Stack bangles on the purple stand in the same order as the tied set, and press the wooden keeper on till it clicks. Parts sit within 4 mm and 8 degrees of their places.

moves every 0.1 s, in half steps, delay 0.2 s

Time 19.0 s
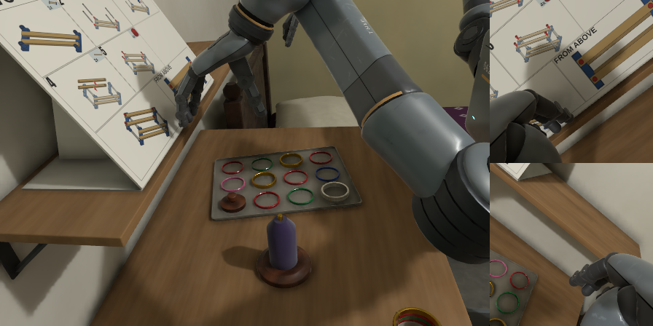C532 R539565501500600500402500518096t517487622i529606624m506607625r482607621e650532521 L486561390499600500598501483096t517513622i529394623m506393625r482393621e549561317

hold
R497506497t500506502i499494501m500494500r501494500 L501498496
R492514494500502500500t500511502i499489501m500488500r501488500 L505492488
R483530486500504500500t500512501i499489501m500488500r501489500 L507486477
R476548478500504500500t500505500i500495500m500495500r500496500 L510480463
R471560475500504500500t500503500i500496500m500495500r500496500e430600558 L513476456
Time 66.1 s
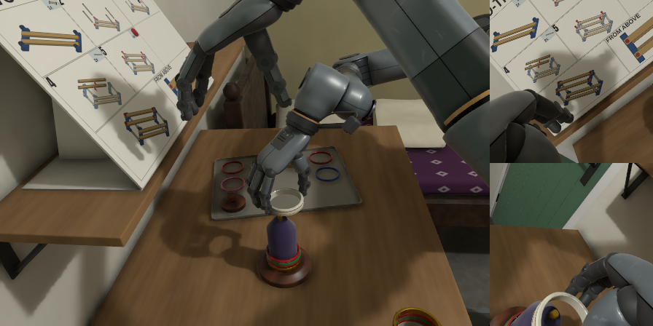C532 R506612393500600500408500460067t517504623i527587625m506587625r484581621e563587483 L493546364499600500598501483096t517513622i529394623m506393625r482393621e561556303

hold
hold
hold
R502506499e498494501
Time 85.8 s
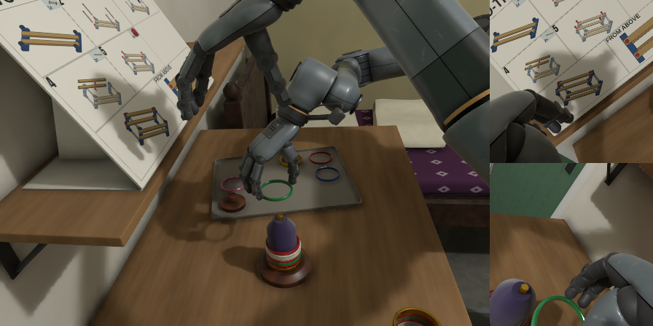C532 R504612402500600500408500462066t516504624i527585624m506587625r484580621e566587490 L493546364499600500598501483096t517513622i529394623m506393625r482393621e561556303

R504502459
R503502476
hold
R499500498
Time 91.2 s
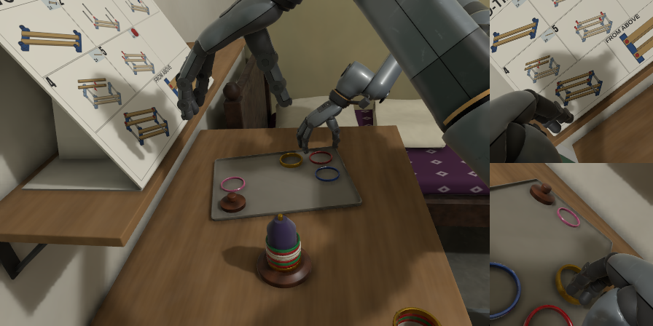C532 R543643494499600500400499495073t517502624i528591624m506592625r483591621e641557533 L493546364499600500598501483096t517513622i529394623m506393625r482393621e561556303

hold
R499508498502504499500
R497514499502506499500
R498520501500504500500
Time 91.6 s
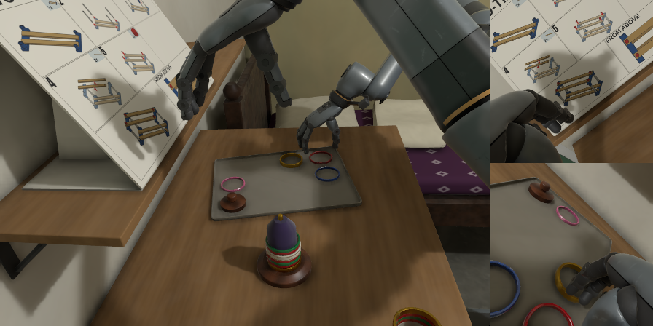C532 R543644494499600500400499497073t517502624i528591624m506592625r483591621e641558533 L494546364499600500598501483096t517513622i529394623m506393625r482393621e561556303

R500524500
R502524499
R500520500
R500514500
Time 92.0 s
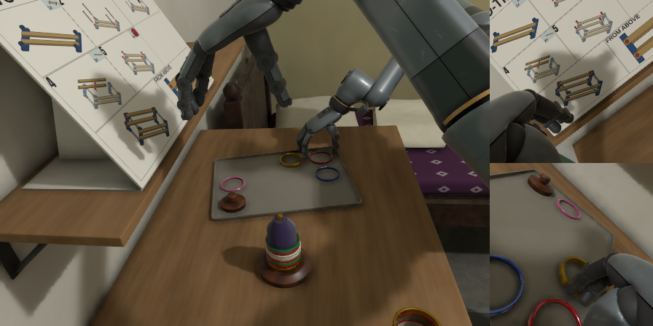C532 R543649494500600500400500498073t517502624i528591624m506592625r483591621e640564534 L493546364499600500598501483096t517513622i529394623m506393625r482393621e561556303

R500508500
hold
hold
R502508499t500503500i500496500m500497500r500497500
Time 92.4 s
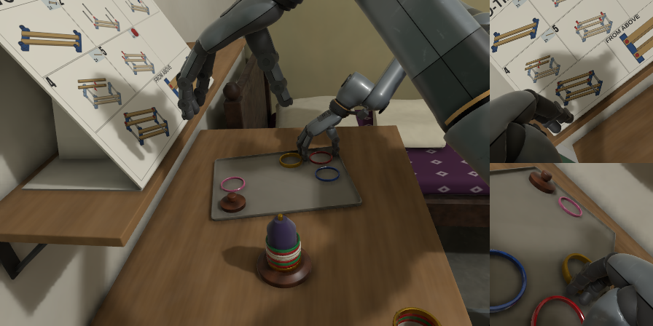C532 R543650494499600501400499498073t517502624i528591624m506591624r483591621e640566534 L494546364499600500598501483096t517513622i529394623m506393625r482393621e561556303

R502510499t500505500i499494500m500495500r500495500
Ri499494500
Rt500506500i500496500m500495500r500495500
Rt500506500m500495500
Rt501502500i500499500m500500501r500496500
Rt501503501r500496500
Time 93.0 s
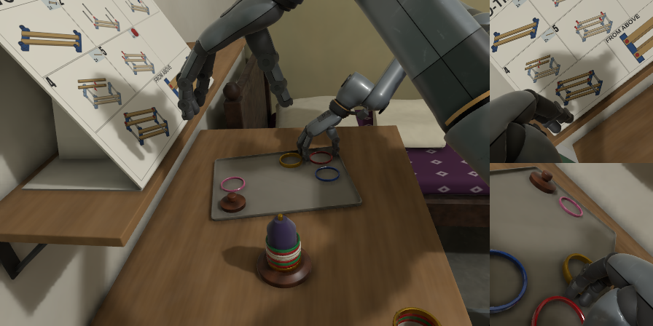C532 R543650494499600501400499498068t516502623i527585624m506588624r484585621e640566535 L494546363499600500598501483096t517513622i529394623m506393625r482393621e561556303

R503508501t501504501i500498501m500500501r500496500
Ri500497500
R501508502
R501504502
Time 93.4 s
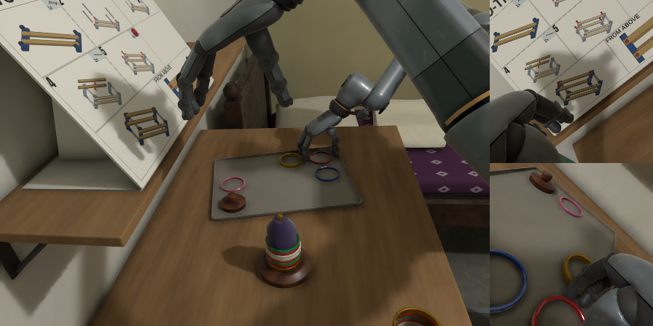C532 R543650494499600501400499498067t516503624i527585625m506587624r484580621e640566534 L494546363499600500598501483096t517513622i529394623m506393625r482393621e561556303

R503498501
R503484501
R499468498t500503500i500498500
R494450487
R489440470
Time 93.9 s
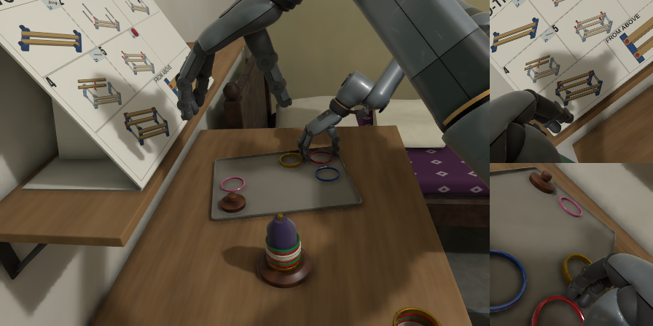C532 R543648494499600500400499498066t517503624i527585624m506587625r484580621e641562534 L493546364499600500598501483096t517513622i529394623m506393625r482393621e561556303

R481444445
R472454423500498500500
R468462410500494500500
R466466406500490500500
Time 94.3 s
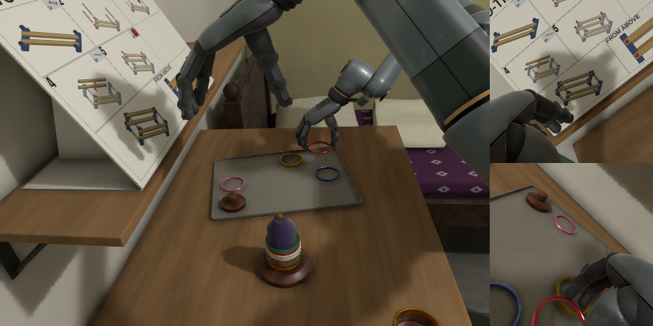C532 R540636485499600500400499498066t516504624i527585624m506587625r484580621e636567535 L494546364499600500598501483096t517513622i529394623m506393625r482393621e561556303

R466468404500488500500
R466468404500490500500
R466468406500490500500
R466468406500490500500
